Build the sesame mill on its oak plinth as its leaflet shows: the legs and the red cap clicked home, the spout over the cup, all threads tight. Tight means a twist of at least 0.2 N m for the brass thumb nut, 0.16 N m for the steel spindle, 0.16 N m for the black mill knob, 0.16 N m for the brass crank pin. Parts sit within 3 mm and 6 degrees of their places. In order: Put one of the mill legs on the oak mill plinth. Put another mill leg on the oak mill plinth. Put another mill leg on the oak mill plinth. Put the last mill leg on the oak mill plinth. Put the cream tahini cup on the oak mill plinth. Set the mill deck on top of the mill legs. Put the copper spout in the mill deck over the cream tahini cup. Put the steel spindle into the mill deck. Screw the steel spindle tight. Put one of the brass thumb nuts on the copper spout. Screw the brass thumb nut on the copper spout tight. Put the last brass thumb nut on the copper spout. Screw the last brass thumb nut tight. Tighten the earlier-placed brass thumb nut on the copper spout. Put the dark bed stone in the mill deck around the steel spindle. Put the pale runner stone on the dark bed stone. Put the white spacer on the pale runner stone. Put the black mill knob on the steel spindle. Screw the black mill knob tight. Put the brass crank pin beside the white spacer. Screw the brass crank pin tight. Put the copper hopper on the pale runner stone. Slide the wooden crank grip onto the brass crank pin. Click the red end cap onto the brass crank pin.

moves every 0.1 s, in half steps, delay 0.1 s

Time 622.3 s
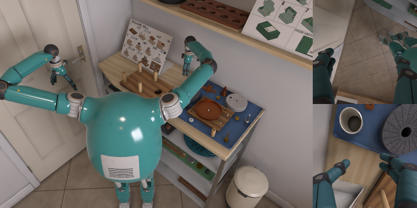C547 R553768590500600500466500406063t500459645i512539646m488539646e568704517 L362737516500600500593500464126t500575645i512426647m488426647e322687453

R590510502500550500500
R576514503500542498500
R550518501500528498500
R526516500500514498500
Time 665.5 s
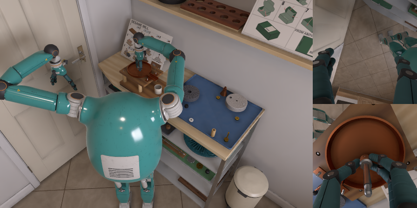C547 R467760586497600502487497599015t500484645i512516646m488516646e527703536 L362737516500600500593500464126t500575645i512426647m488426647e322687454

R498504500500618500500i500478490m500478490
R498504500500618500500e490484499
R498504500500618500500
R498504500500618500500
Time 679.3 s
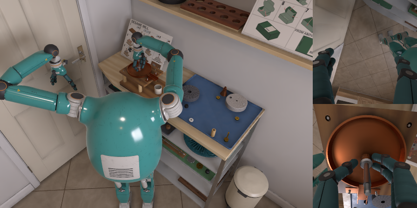C547 R467759586500600500547499588029t500476645i512523647m488523646e524703537 L362737516500600500593500464126t500575645i512426647m488426647e322687453

R502500500500388500500
R502498500500386500500
R502500500500394500500
R500500500500434500500
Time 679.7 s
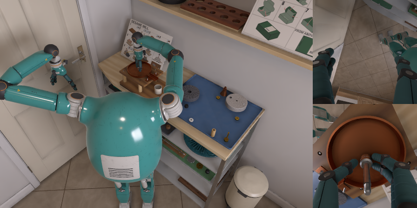C547 R467759586500600501467500594029t500476645i512523647m488523646e524703537 L362737516500600500593500464126t500575645i512426647m488426647e322687453

R502500502500476500500
hold
hold
Rt500503500i500495499m500496500
R500502500t500504500i500494499
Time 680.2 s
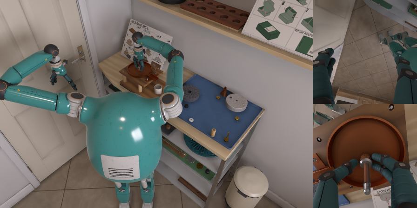C547 R468759586500600501449500586029t500476645i512523647m488523646e525704537 L362737516500600500593500464126t500575645i512426647m488426647e322687453

Ri500495500m500495500
Rt500504500i500496500m500495500
Rt500504500i500501500m500495500
Rm500495500
Rt500504499i500495499m500496499
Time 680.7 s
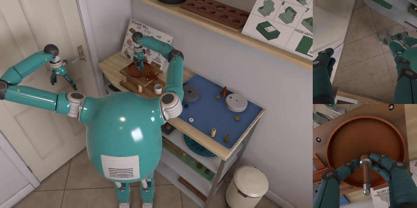C547 R467759586500600501449500586020t500482645i512519647m488517647e524704537 L362737516500600500593500464126t500575645i512426647m488426647e322687453

Rt500514494i500486495m500489495
R500500500500508500500t500519491i500482494m500484493
R500500498500548500500i500485494
R498500498500590500500t500519492i500485495m500484494
R498498498500612500500
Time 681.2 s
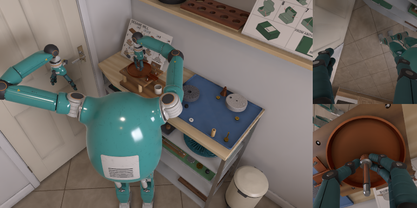C547 R467760586500600501462499593016t500483644i512517646m488516646e525704537 L362737517500600500593500464126t500575645i512426647m488426647e322687453

R498498500500616500500t500521490i500483494m500482493
R498500500500616500500t500524488i500480492m500480491
R498500500500616500500t500526486i500478491m500478490
R498500500500616500500e496486498
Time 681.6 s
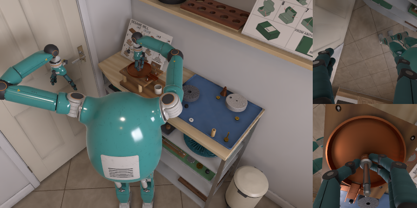C547 R467760586501600501543499590015t500484645i512516646m488516646e524703537 L362737516500600500593500464126t500575645i512426647m488426647e322687453

R498498500500618500500i500479491
R500498502500618500500
R500498502500616500500
R500498502500616502500
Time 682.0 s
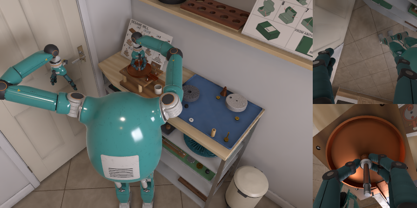C547 R467760586501600500597499526015t500484644i512516646m488516646e523700537 L362737517500600500593500464126t500575645i512426647m488426647e322687453

R500500502500616502500
R500500502500616500500
R500498502500616500500
R502498502500618500500
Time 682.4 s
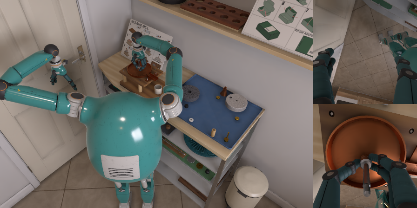C547 R467760587500600500583500444015t500484644i512516646m488516646e522699536 L362737516500600500593500464126t500575645i512426647m488426647e322687453

R502498500500618500500e496482494
R502498500500616500500
R502500500500616500500
R502500500500616500500
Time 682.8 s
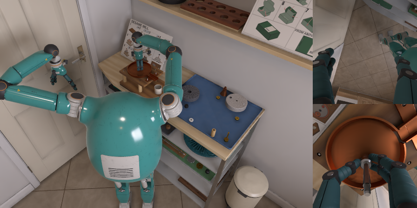C547 R467760587500600500511500401015t500484644i512516646m488516646e521696535 L362737517500600500593500464126t500575645i512426647m488426647e322687453

R502498500500616500500
R502498498500616500500
R502498498500618500500
R502498498500618498500
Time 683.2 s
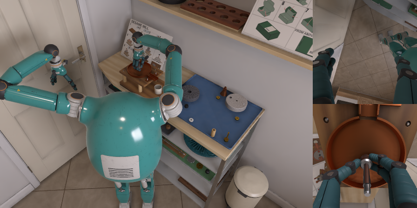C547 R468760587500600500432500426015t500484644i512516646m488516646e521694535 L362737516500600500593500464126t500575645i512426647m488426647e322687454

R502498498500616498500
R500498498502616500500
R500498498502608500500e494476494
R500498498500568500500
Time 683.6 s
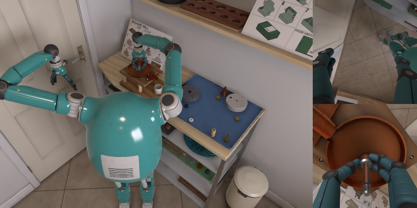C547 R468760587500600500400500504015t500484644i512516646m488516646e520691534 L362737516500600500593500464126t500575645i512426647m488426647e322687454

R500498500500526500500t500524488i500481492m500480491
Rt500518492i500486495m500484494
hold
hold
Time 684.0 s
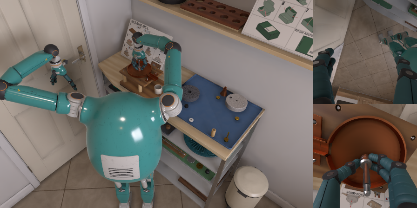C547 R468760586500600501406500534015t500484644i512516646m488516646e520689534 L362737516500600500593500464126t500575645i512426647m488426647e322687453

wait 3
R502498500
hold
hold
R500498500500496500500t500510496i500492497m500492497
R500498502500490500500t500499500i500499500m500499500
R502498502500478500500t500499500i500501500m500502500
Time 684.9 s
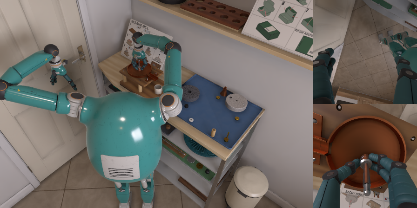C547 R468760586500600501405500531016t500483645i512517646m488516646e520689533 L362737516500600500593500464126t500575645i512426647m488426647e322687453

R502498500500460500500t500498500i500503500m500503500
R500500500500432500500t500497500i500503500m500504500
R500502502500404498500t500496500i500503500m500504500
R500502502500392498500t500498500i500502500
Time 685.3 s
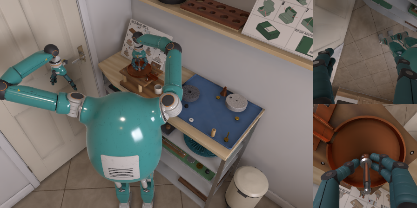C547 R468759587500600501400500493023t500480645i512520647m488520647e521690534 L362737516500600500593500464126t500575645i512426647m488426647e322687453

R498500502500388500500t500499500i500502500
R498500502500388500500t500499500
R498500502500388500500t500498500m500501500
R496500500500388500500
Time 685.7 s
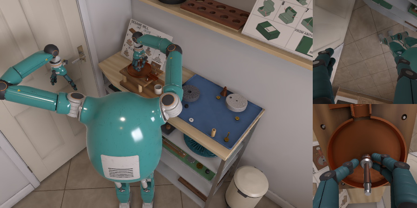C547 R468760587501600501437501422027t500478645i512522647m488522647e521693535 L362737516500600500593500464126t500575645i512426647m488426647e322687454

R496500500500388500500
R498500500500388500500
R498500498500390500500
R498500498500390500500
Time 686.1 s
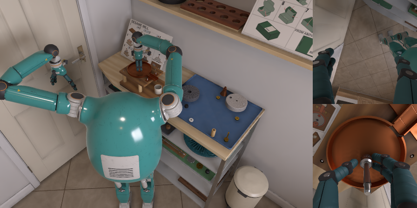C547 R467760587500600500515500401029t500476645i512522647m488523647e522697536 L362737516500600500593500464126t500575645i512426647m488426647e322687453

R498500498500388500500
R498502498500388500500
R498500498500388500500e500502500
R498498498500388500500
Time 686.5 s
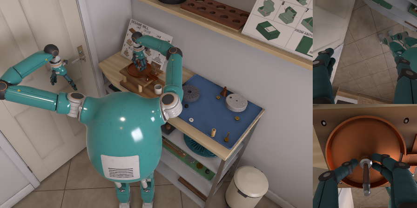C547 R467760587500600500583500444029t500476645i512522647m488523647e522699536 L362737516500600500593500464126t500575645i512426647m488426647e322687453

R500498498500396500500
R500502498500434500500
hold
R500500500500496500500
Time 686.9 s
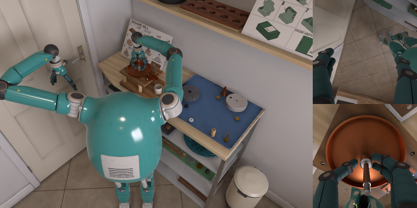C547 R467760586500600500600500500029t500476645i512522647m488523647e522700537 L362737516500600500593500464126t500575645i512426647m488426647e322687453

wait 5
R500502500
hold
hold
hold
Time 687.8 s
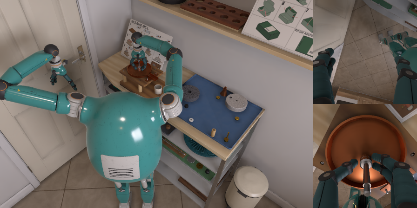C547 R467760586500600500600500501029t500476645i512522647m488523647e523700537 L362737516500600500593500464126t500575645i512426647m488426647e322687453

Rt500504501i500494500m500495500
hold
Rt500504500m500495500
Rt500506500i500494500m500494500
Rt500506500i500499500m500494500
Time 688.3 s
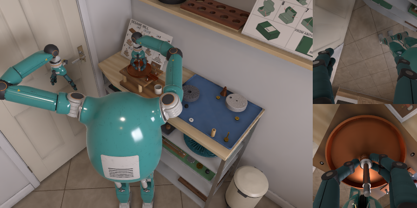C547 R467760586501600500600499501021t500480646i512518647m488518647e523700537 L362737516500600500593500464126t500575645i512426647m488426647e322687453

Rt500503500m500499500
Rt500510495i500490496m500491496
Rt500520490i500481492m500483492
Rt500520490i500481492
Rt500520491i500482493m500483493
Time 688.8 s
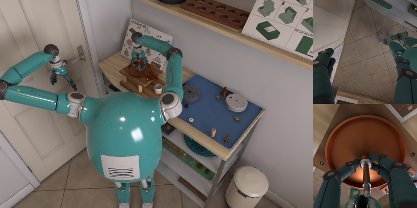C547 R467760586501600500600499501016t500483645i512517647m488516647e523700537 L362737516500600500593500464126t500575645i512426647m488426647e322687453

R500498500500526500500
R500498502500572500500
R500498502500604500500
R500498502502614500500
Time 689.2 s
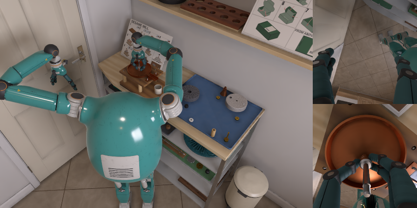C547 R467760587501600500597500477015t500484645i512516646m488516646e522700537 L362737516500600500593500464126t500575645i512426647m488426647e322687453

R500498502502616500500t500522489i500480492m500481492
R502498502500616500500t500525487i500478491m500479491
R502498502500616500500t500528485i500476490m500477490
R502498502500616500500
